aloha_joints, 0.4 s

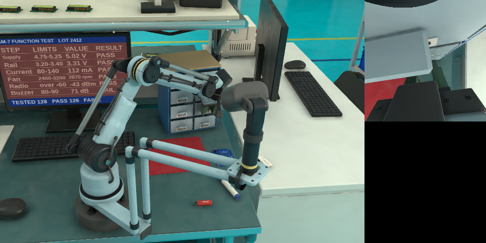R joints 9 40 119 30 77 -68, 537 22 100, 29 44 -85, 83 -56 0, 30. Camera -515 -693 827, 67 53 -52, 63 -78 2
[0.152, 0.699, 2.070, 0.517, 1.348, -1.191, 0.31]

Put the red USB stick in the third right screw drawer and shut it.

[0.247, 0.633, 2.117, 0.533, 1.395, -1.274, 0.00]
